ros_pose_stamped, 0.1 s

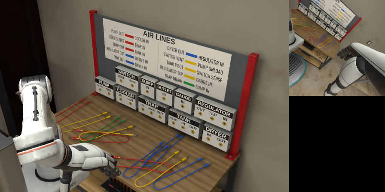R -102 -438 522, 0 0 -100, 100 0 0, 136, tips 21 -16 175, 30 148 177, 6 149 178, -18 150 173, -40 147 146. Base. Camera -510 -989 1251, 66 53 -53, 62 -78 0
pose: {position: {x: -0.1024, y: -0.4382, z: 0.5221}, orientation: {x: 0.707, y: 0.707, z: 0.001, w: 0.000}}
gripper: {position: 0.1363}
thumb: {thumb_x: 0.0213, thumb_y: -0.0155, thumb_z: 0.1753}
index: {index_x: 0.0299, index_y: 0.1485, index_z: 0.1770}
middle: {middle_x: 0.0056, middle_y: 0.1492, middle_z: 0.1779}
ring: {ring_x: -0.0178, ring_y: 0.1497, ring_z: 0.1727}
little: {little_x: -0.0399, little_y: 0.1470, little_z: 0.1459}
base: {forward: 0.0000, left: 0.0000, turn_left: 0.000}

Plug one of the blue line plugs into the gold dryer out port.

pose: {position: {x: -0.1023, y: -0.4380, z: 0.4975}, orientation: {x: 0.707, y: 0.707, z: 0.001, w: 0.000}}
thumb: {thumb_x: 0.0212, thumb_y: -0.0155, thumb_z: 0.1753}
base: {forward: 0.0000, left: -0.0002, turn_left: 0.000}
